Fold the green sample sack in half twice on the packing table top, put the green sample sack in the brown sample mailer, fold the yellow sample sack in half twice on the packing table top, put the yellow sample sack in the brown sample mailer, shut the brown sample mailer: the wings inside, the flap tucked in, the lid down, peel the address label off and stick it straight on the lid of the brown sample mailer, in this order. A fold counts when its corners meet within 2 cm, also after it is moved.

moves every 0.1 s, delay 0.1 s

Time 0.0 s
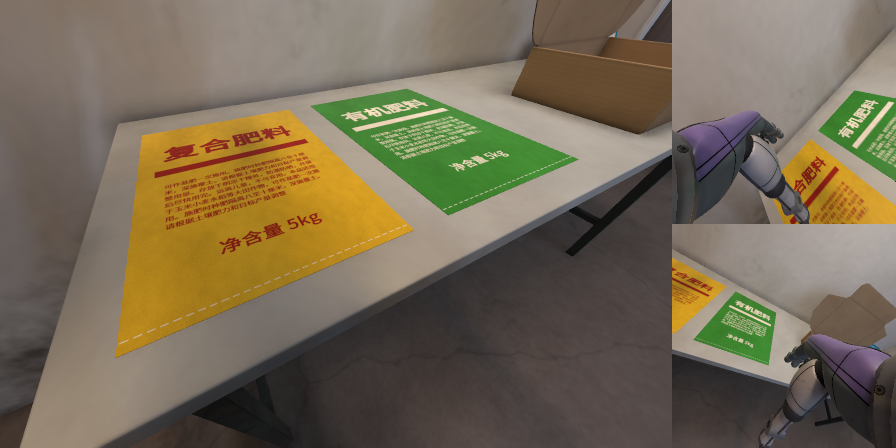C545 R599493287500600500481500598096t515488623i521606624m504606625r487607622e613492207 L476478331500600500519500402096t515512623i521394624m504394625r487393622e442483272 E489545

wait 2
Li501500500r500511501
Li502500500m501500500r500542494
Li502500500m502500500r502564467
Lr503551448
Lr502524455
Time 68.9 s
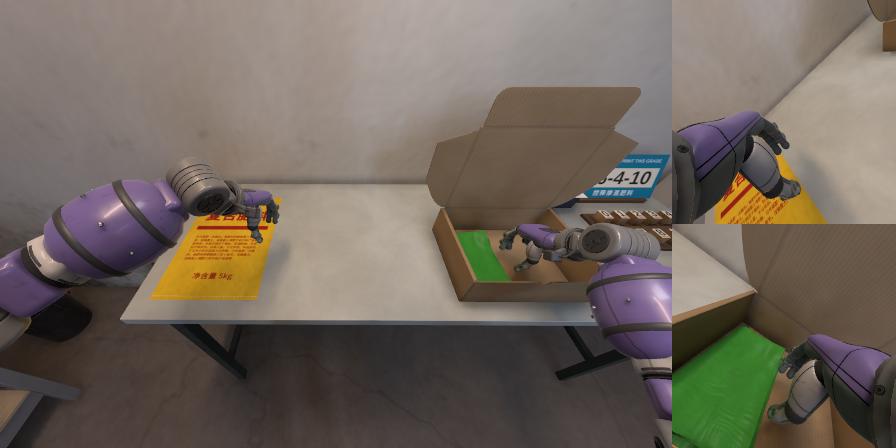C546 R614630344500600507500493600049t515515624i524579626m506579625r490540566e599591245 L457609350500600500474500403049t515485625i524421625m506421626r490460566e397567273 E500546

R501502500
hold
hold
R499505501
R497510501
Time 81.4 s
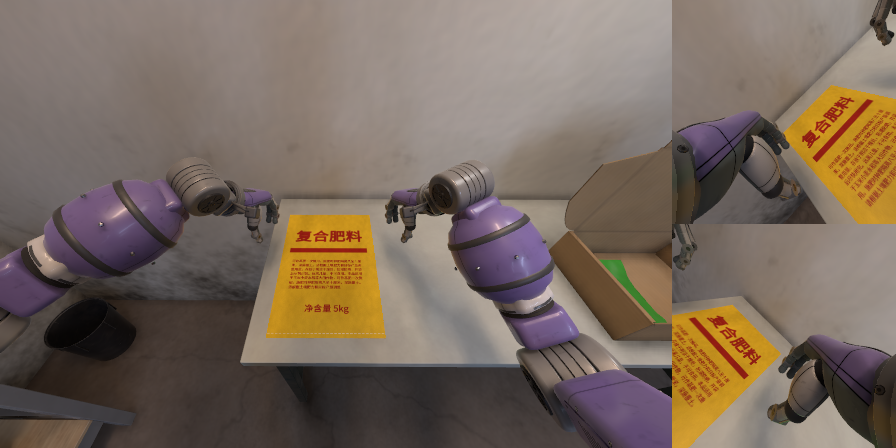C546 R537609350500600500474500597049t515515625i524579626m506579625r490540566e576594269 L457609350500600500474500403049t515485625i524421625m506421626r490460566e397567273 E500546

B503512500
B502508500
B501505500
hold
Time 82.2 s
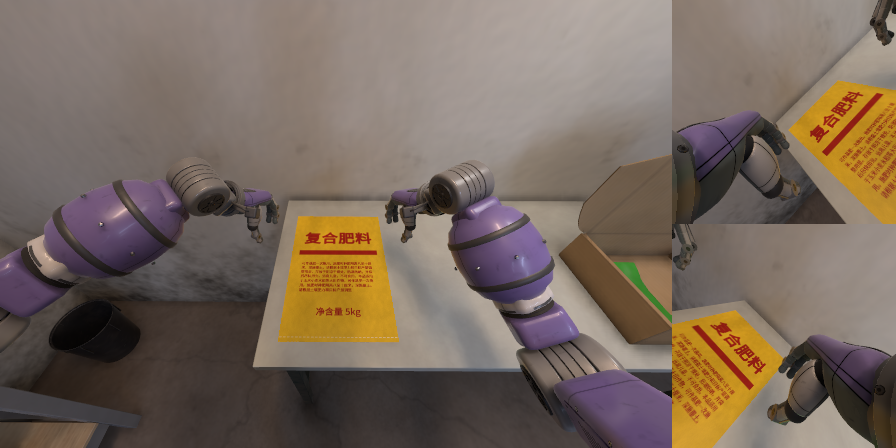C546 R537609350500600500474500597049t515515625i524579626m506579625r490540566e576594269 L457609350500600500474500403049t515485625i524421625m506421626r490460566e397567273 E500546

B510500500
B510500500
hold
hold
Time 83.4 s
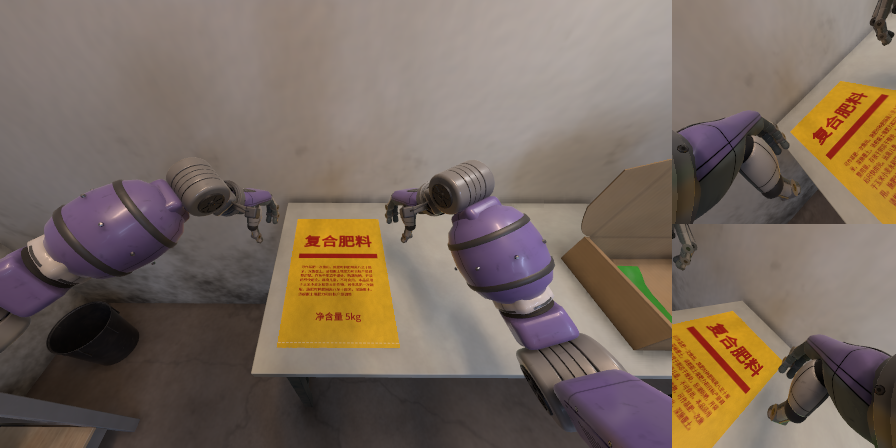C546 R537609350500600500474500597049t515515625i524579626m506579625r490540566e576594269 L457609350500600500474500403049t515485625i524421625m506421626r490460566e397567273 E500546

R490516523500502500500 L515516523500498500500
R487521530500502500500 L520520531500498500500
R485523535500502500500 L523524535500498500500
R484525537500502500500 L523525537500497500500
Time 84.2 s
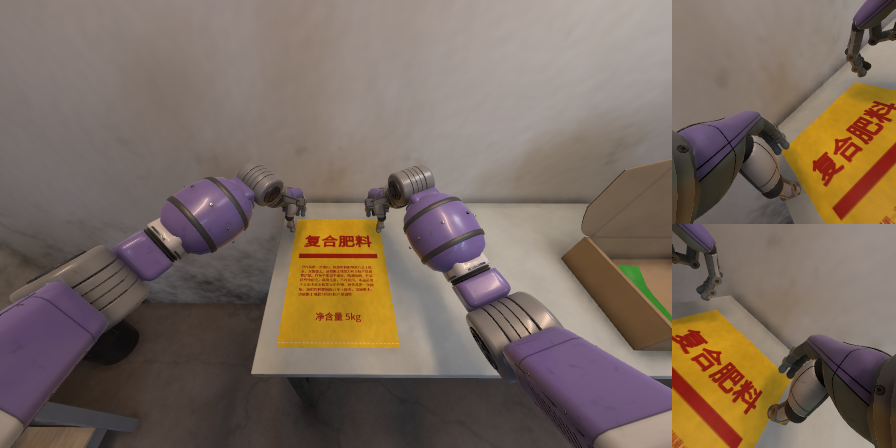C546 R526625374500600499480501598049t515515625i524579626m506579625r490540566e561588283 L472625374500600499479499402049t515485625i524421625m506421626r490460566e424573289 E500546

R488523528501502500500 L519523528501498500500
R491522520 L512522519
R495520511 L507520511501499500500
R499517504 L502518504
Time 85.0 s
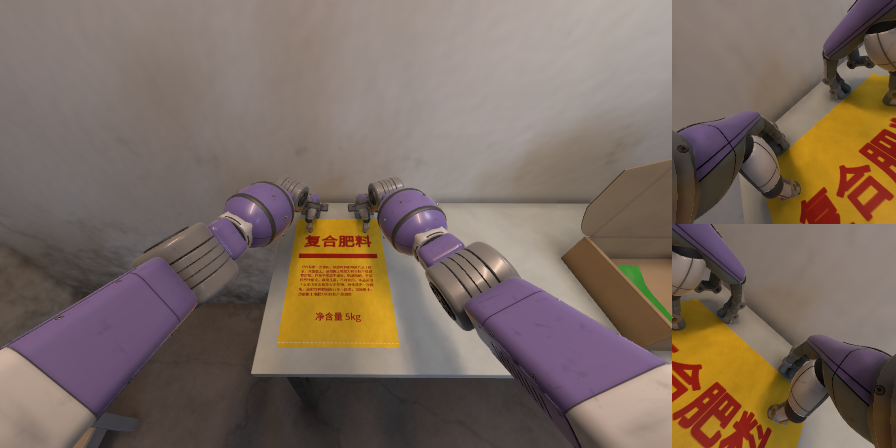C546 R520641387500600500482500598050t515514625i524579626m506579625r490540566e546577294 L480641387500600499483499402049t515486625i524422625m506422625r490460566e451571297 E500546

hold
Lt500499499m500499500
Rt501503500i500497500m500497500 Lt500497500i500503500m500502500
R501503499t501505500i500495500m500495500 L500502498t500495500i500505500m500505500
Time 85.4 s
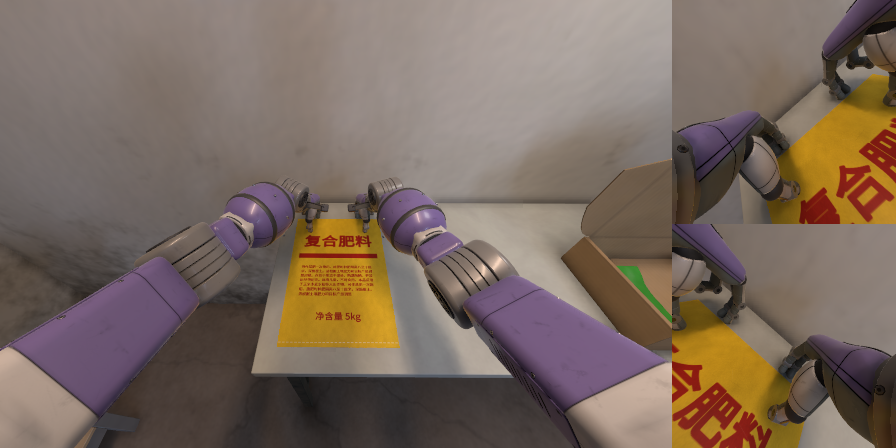C546 R520641387500600500482500598050t514514625i524579626m506579625r490540566e545576294 L481641387500600500483500402048t515486624i524422625m506422625r490460566e451571297 E500546

R501503497i500494500 L499502497
R501503496i500494500m500495500 L498502496t501496500i500505500m500505500
R501503496t500505500i500494500m500495500 L499502496500500500500t500496500i500505500m500505500
R501503497501500500500t500505500i500494500m500495500 L499503496t500496500i500505500m500505500
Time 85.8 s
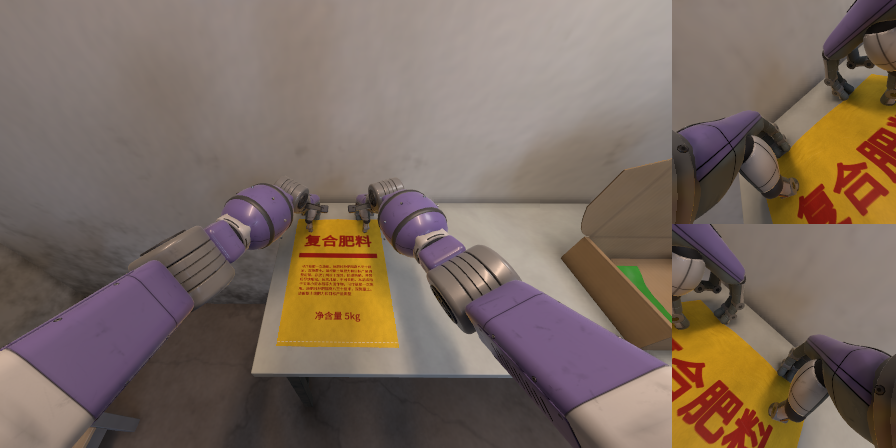C546 R520641386500600500482500598040t515518625i524572626m506573625r490540566e546578293 L480641386500600500483500402039t515481624i524427625m506428625r490460566e449572296 E500546

R501503496t500505500i500494500m500495500 L499503496i500505500m500505500
R502503496t501505500i500493500m500495500 L499503496500500500500t500497500i500505500m500505500
R502503496501500500500t501505500i500493500m500495500 L498503496501500500500t500497500i500505500m500505500
R501503496t501505500i500493500m500495500 L498503496t501497501i500506500m500505500
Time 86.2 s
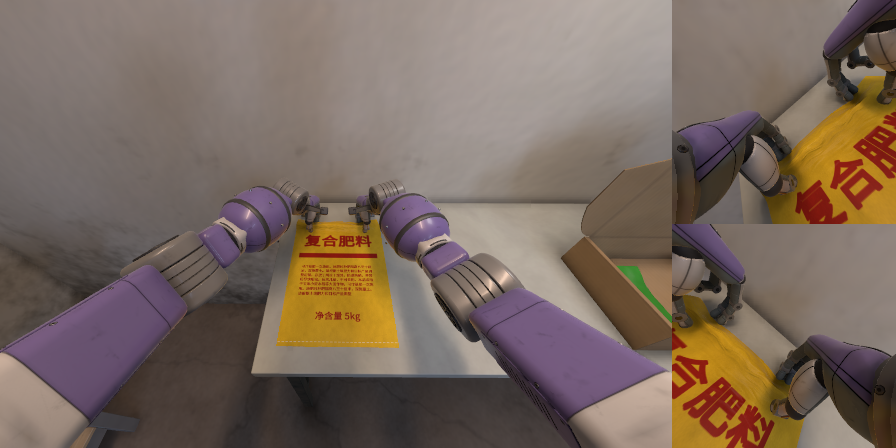C546 R521641385500600501482499598028t515523625i524565626m506566625r490540566e548581291 L480641385500600501483501402028t514476624i524432626m506434625r490460566e446574295 E500546

R501503496t500505500i500493499m500495500 L498503496t501497501i500506500m500505500
R501504497t500505500i500493499m500495500 L499503497t500498501i500506500m500505500
R501504497t500505500i500494500m500495500 L498503497t500496500i500506500m500505500
R502504497t501506500i500495500m500495500 L498503496500500500500t500496500i500506500m500505500
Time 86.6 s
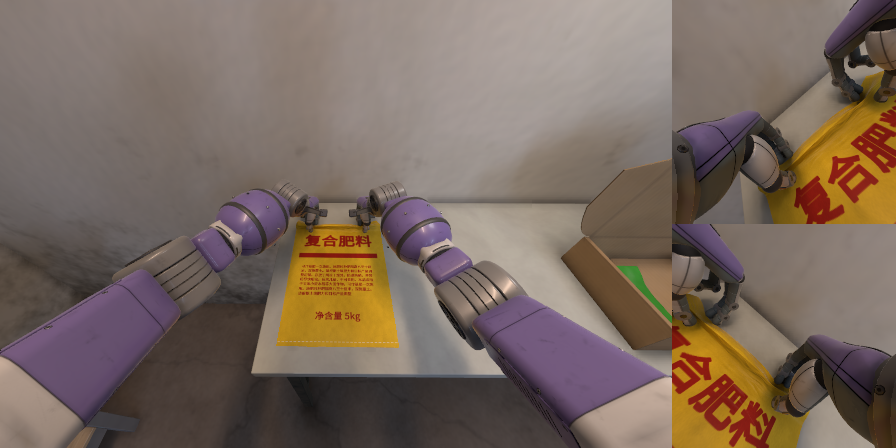C546 R521641384500600502482498598016t514528625i524556625m506560625r490540566e550583290 L480641384500600502483502402016t515471624i524439626m506440625r490460566e444575294 E500546

R502504497501501500500t501506500i499495500m500495500 Lt500496500i500506500m500505500
R502504497t501506500i499494499m500495500 L499503497501500500500t500496500i500506500m500505500
R501504497t500506500i500495499m500495500 L499503497t500496501i499507500m500505500
R501504497501500500500t500506500i500495499m500495500 L499503497t500495500i499507499m500506500
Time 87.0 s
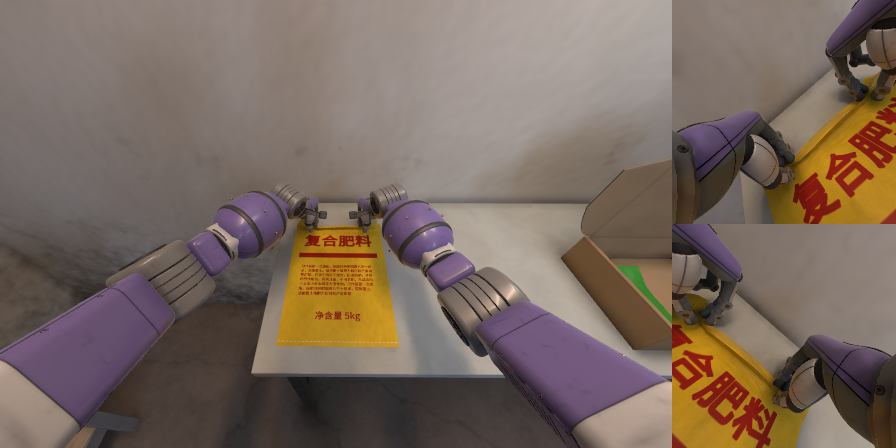C546 R521641383500600502483498598004t515533625i524550625m506554625r490540566e551584288 L480641383500600503482503402006t515467624i524446626m506445626r490460566e442576293 E500546

R501504497t500507500m500495500 L498504497501500500500t500495500i500506498m500506499
Rt501507500m500495500 Lt500493500m500502499
R501503498500500500500i499498499m500498499 L499503497t500493498i499503499m500504498
R501499495t501513496i498494498m499494497r500500499 L499499494498500500500t501485495i497507498m499509496r500500498e491499499
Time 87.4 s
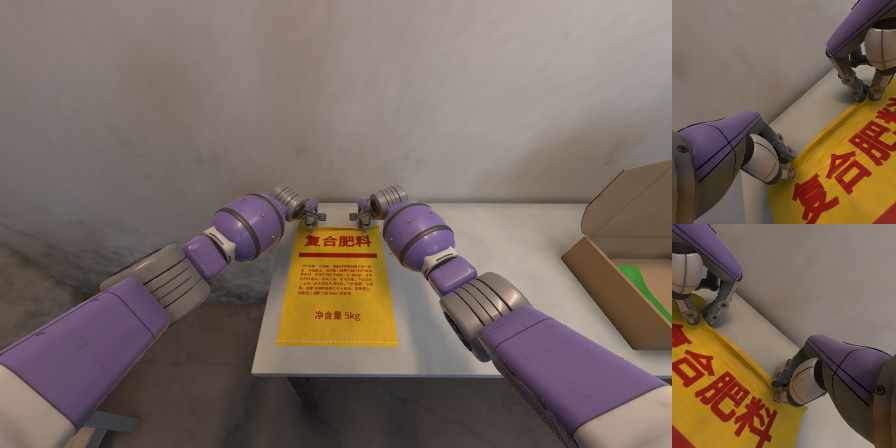C546 R521641382500600504483496598000t515537626i525549625m507550626r490540566e552586287 L480641382501600504482504402001t516464626i525450625m507446627r490460566e440577292 E500546

R501492490499500500500t502521492i496490496m499490495r500500497 L499492490t502478491i495512495m499514493r500500497
R501479483498500500500t503527489i495488495m498487494 L498479483498499501500t501477490i496513494m499513493
R502468476497500500500m498488493r500500497e520507489 L499469475497499501500r500500497
R502466470r500500497e525506488 L499466470r500500497
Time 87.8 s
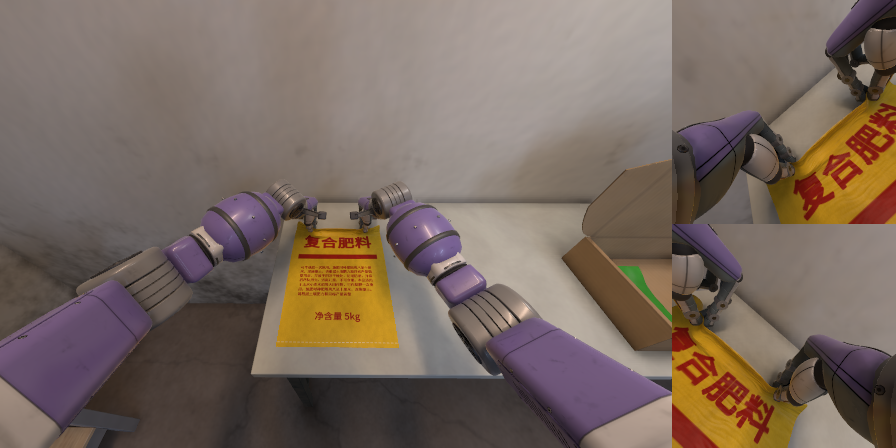C546 R521635376499600502483498598000t515537626i522549625m508549626r490540564e555589283 L480635376500600502483502401000t517462625i526451625m508450625r490460563e434577290 E500546

R501468467i499487494 L499468467t501478491i494511496
R501471464r500500497 L498471464r500500497
R502475464t502526489r500501497 L499475465t501477491
R501482471i495488495m497489494 L499481471r500499497
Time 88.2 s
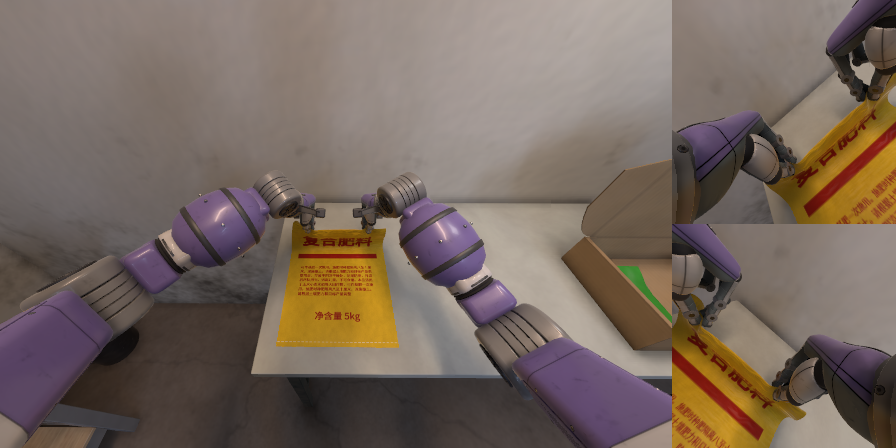C546 R521622362499600501483499598000t516537626i525548625m508549626r490540560e564592278 L480622362500600501483501401000t516462624i525451625m508450625r490459560e422577286 E500546

R501489480r500501497 L499488480i495512495
R501495490 L499495490r500499498
R501499497499500499500r500501498 Lr500499498
Lm497511494
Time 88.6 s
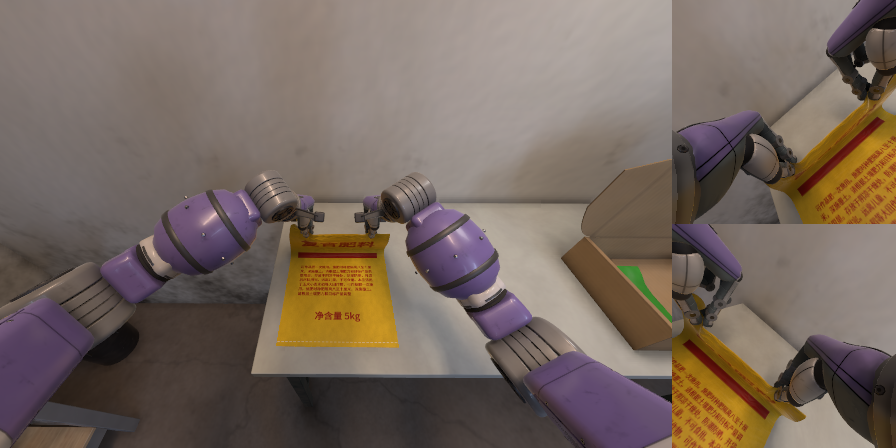C546 R521617355499600501483499598000t514537625i520549625m504547625r490541557e568594274 L480617355500600501483501401000t517462625i526452625m508450625r490458557e417577283 E500546

Rr500501499 Lr500499499
Rr500501499
hold
R502500498 L499500499
R501498491 L499498491e494497499
R501497480 L499496481
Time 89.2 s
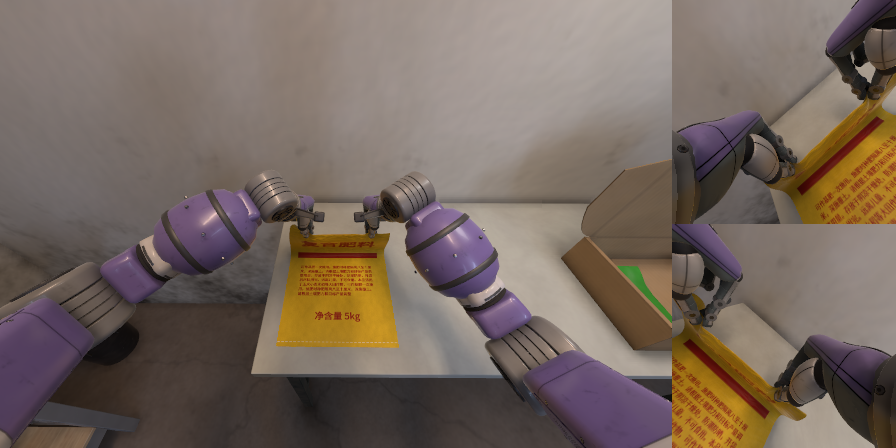C546 R521617355500600501483499598000t514537625i520549625m504547625r490543556e568594274 L480617355500600500483500401000t517462625i526452625m508450625r490457556e417577283 E500546

R501496465 L499496466
R502498454 L499499454
R501506449 L498506448499501500500
R501514447 L498514447
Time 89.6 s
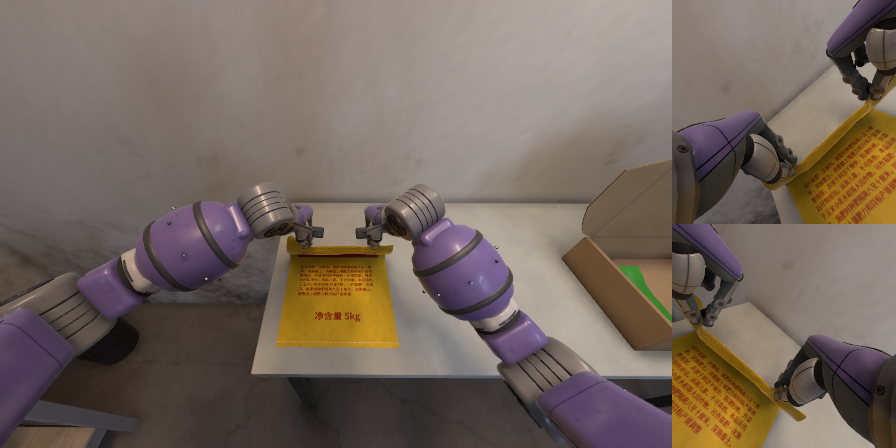C546 R521616342500600501483499598000t514537625i520549625m504547625r490543556e572598266 L480616342500600501483501401000t517462625i526452625m508450625r490457556e411577279 E500546

R501523450 L498523450e486511475
R501530452499501500500 L499530453e488512474
R501535457 L499535458e491513474
R501538462e513503460 L499538462e494514474
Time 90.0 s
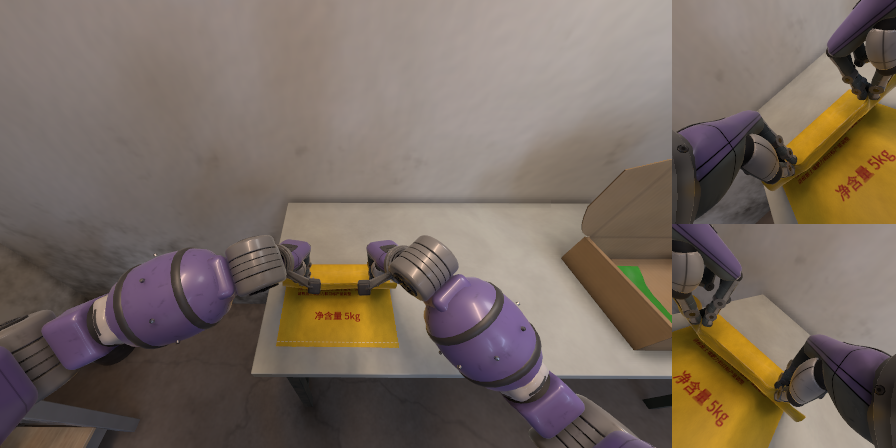C546 R521624321500600501483499599000t514537625i520549625m504547625r490543556e577604249 L480624322501600500482500402000t517462625i526452625m508450625r490457556e405582268 E500546

R501532472 L499532471e496511479
R501522482 L499522482
R501512490 L498513491
R501505496
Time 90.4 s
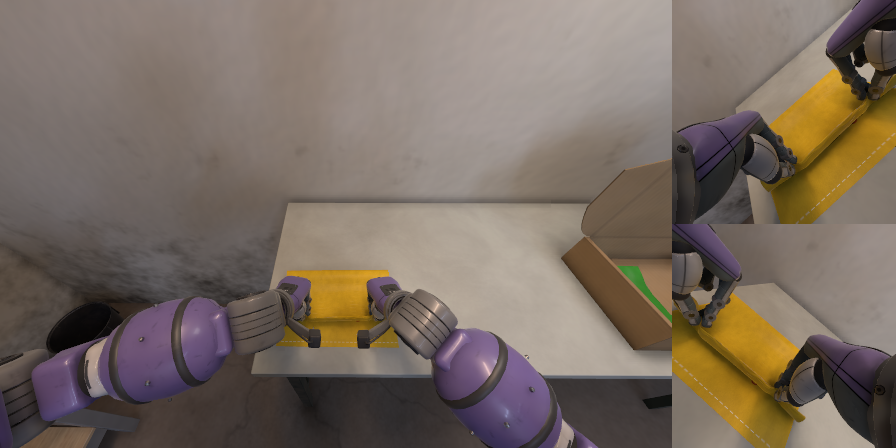C546 R521637309500600500484500599000t514537625i520549625m504547625r490543556e581605236 L480636309501600500482500402000t517462625i526452625m508450625r490457556e404587260 E500546

hold
L499501500
Li494511495
Rt502515494i502495498m502500498r500499502 Lt500487495i497502499m498502497r500501502
R501501499t501493499i504517503m502516501r500499505 L499501499t499508499i499485501m498484500r500502506
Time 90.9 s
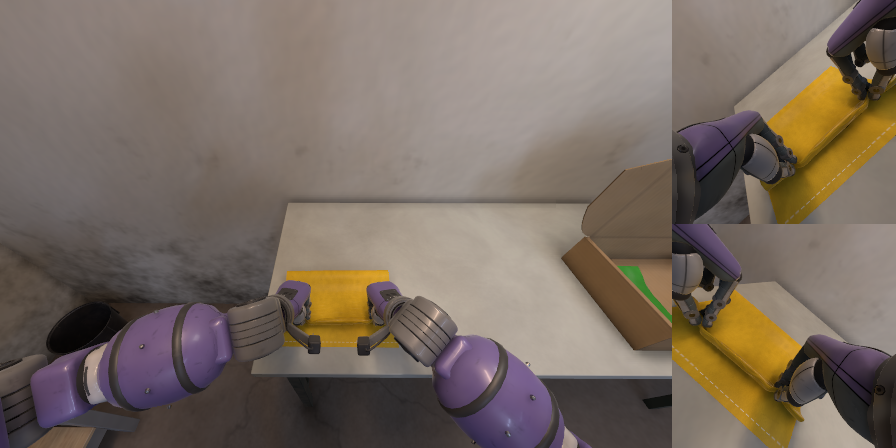C546 R521638308499600500484500599000t514537625i520549625m504547625r490543556e581605235 L480638308501600500482500402000t517462625i526452625m508450625r490457556e404587259 E500546

R501501498t500478499i503528500m502532502r500498509 L499501498t498522500i499475501m499475500r500501507
R500501498t500475500i501528500m501527501r500498508 Lt498526500i500474499m499473500r500500507
R500500498t500482500m500517499r500499505 L500500498t499518500i499486499m499483500r500501505
R500500498t500494500i500508499r500500502 L500500498t500507500i499492499m499493500
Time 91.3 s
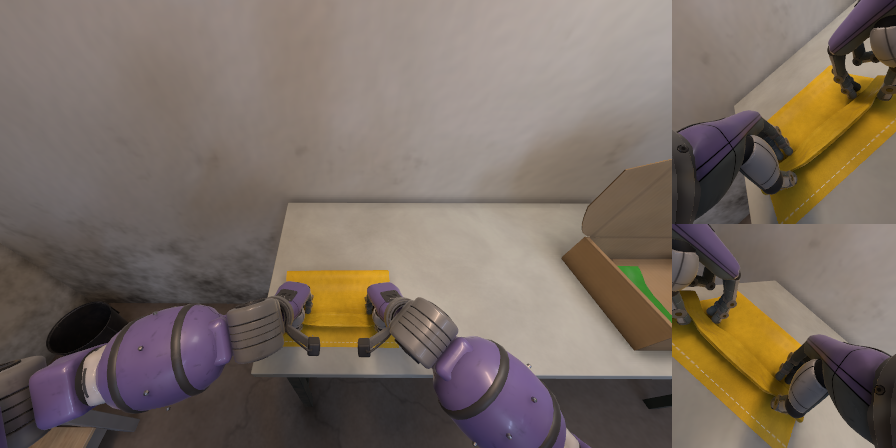C546 R522638307500600500484500599036t515521625i524571627m506574627r490541564e582604234 L480638308500600500482500402035t515478625i525429626m507428625r490459563e403587258 E500546

R500500498r500500501 L500500497m500499500
R499500497 L500500497i499497500
R499501495 L500501495
R500502492 L500502492
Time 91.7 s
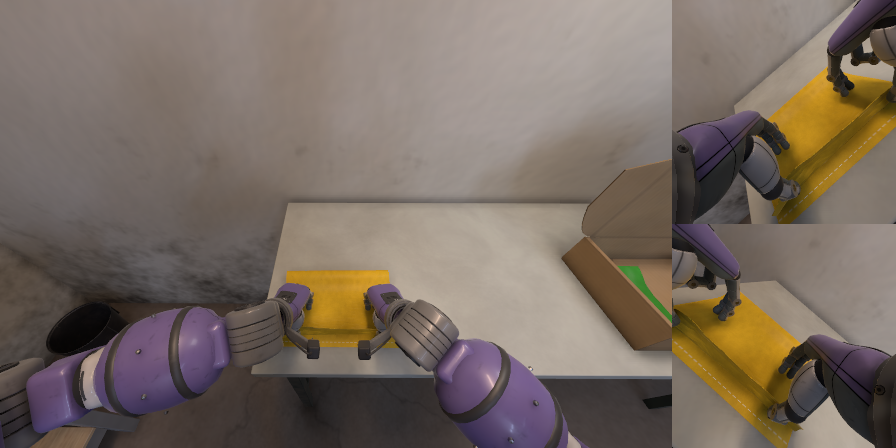C546 R522638306500600500484500599049t515515625i524579626m506579625r490540566e582604233 L480638307500600500482500402049t515486624i524422625m506421625r490460566e403588258 E500546

R500502485 L500503485
R500503478 L500503478
R500503472 L500502472
R500502470 L500501470
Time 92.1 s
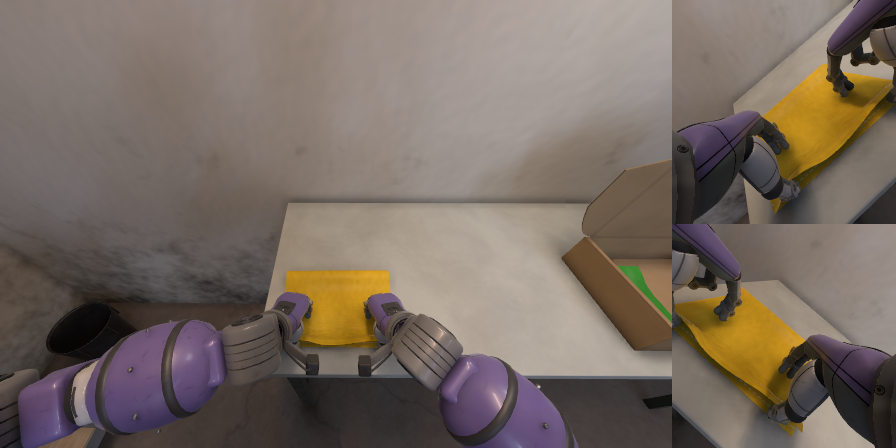C546 R521639300500600500484500599049t515515625i524579626m506579625r490540566e583604228 L480639300500600500482500402049t515486624i523421625m506421625r490460566e402589254 E500546

R500499471500498500500 L499500472500502501500e494499488
R502496476500496500500 L497497476500504501500e491495492
R506491488500491500500 L494491488500508500500
R509487500499487499500 L491487500500513500500
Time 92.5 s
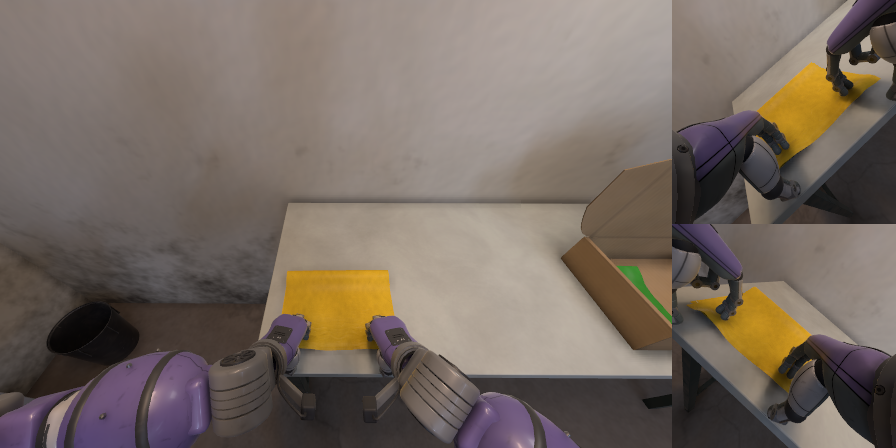C546 R522639289500600501481499598049t515515625i524579626m506579625r490540566e587601220 L479639289500600500480500402049t515486624i523421625m506421625r490460566e400589249 E500546

R513484515500484500500 L486484516500516500500
R516484526500483500500 L482483526499518500500
R519483533500482500500 L479483533499518500500
R519484534499483500500 L480484534500516500500
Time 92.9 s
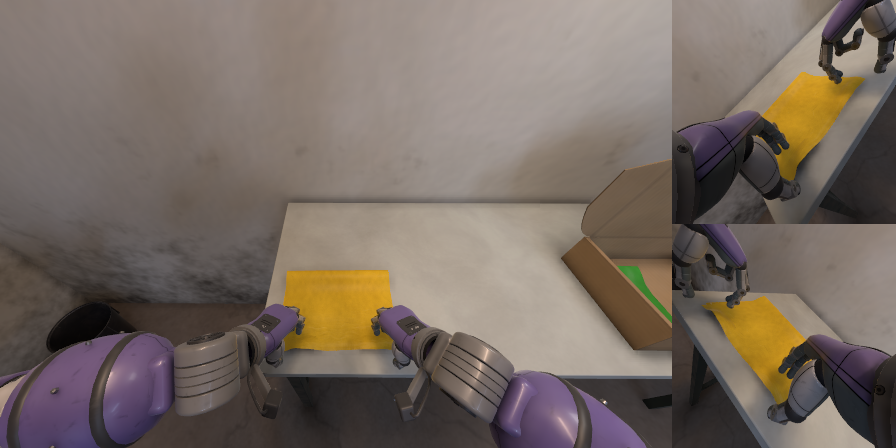C546 R527632293500600501460500591049t515515625i524579626m506579625r490540566e598594228 L474632294499600500458500409049t515486624i523421625m506421625r490460566e390577252 E500546

R515487527499487500500 L484487528500512499500
R511490519500492501500 L488490520500509499500
R505495509500496501500 L493495510
R502499503
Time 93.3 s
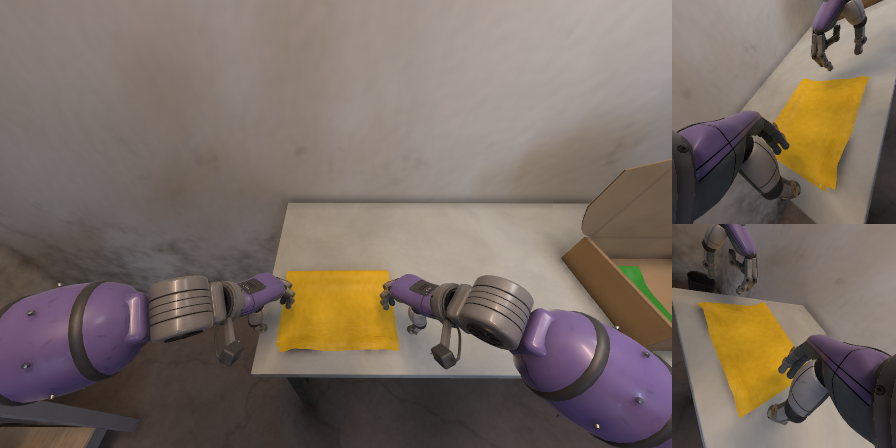C546 R533627305500600500443500582049t515515625i524579626m506579625r490540566e606585239 L467627305500600500442500419049t515486624i523421625m506421625r490460566e385565254 E500546

L500500500500500500500
hold
hold
hold
R495500499500497500500 L500501502500503500500
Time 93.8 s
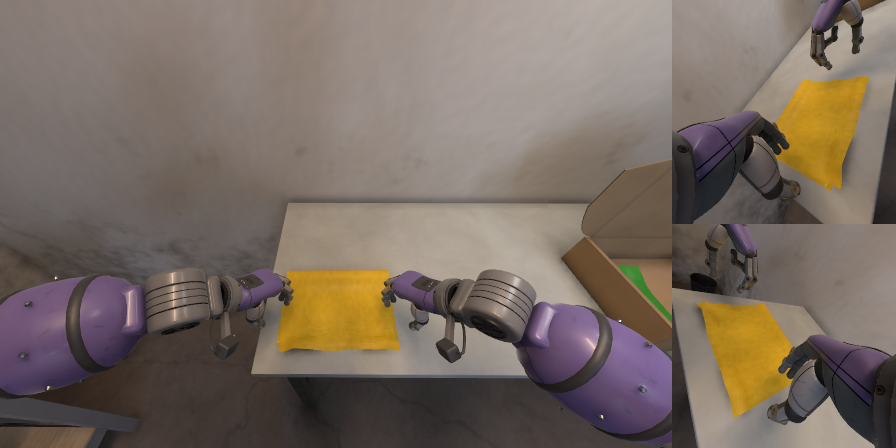C546 R534626306500600500442500581049t515515625i524579626m506579625r490540566e607585239 L466626306500600500441500419049t515486624i523421625m506421625r490460566e385565254 E500546

R489500498500494500500 L499502506500507500500
R482501498500490500500 L497502511500511500500
R477502498500487500500 L496501516500515500500
R473501497500485500500 L496501518500517500500
